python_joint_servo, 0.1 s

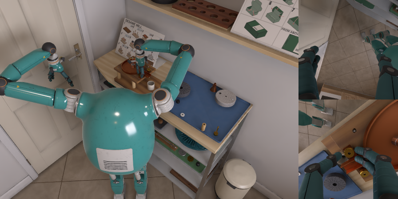R joints 111 54 -86 104 -72 82 -128, 431 -97 158, 0 0 -100, 95 32 1, 28, tips 0 -23 145, 12 22 146, -12 22 146. L joints 81 121 -50 131 -57 94 -74, 251 378 239, 0 -1 -100, -35 -94 1, 126, tips 0 75 145, 12 -74 147, -12 -74 147. Torso joints 480. Base. Camera -797 -186 1198, 69 2 -73, 2 -100 0
right.servo_j([1.933, 0.948, -1.500, 1.820, -1.262, 1.434, -2.231])
right.gripper.move(0.028)
right.move_thumb(0.000, -0.023, 0.145)
right.move_index(0.012, 0.022, 0.146)
right.move_middle(-0.012, 0.022, 0.146)
left.servo_j([1.406, 2.117, -0.866, 2.295, -0.991, 1.639, -1.297])
left.gripper.move(0.126)
left.move_thumb(0.000, 0.075, 0.145)
left.move_index(0.012, -0.074, 0.147)
left.move_middle(-0.012, -0.074, 0.147)
torso.move(0.480)
base.move(0.000, 0.000, 0.000)

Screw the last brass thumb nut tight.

right.servo_j([1.901, 0.947, -1.465, 1.818, -1.281, 1.456, -2.690])
